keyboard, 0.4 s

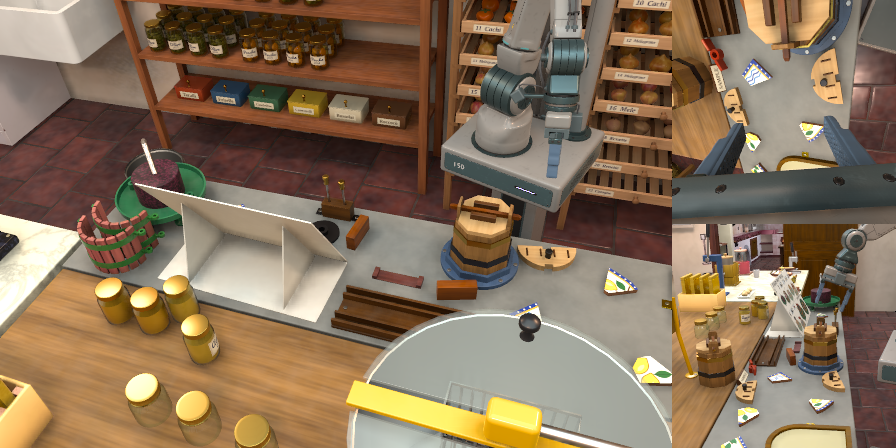R 397 830 1043, -5 94 -34, 34 33 88, 80. Base. Camera 1127, -5 68 73, 100 8 0

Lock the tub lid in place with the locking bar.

esc
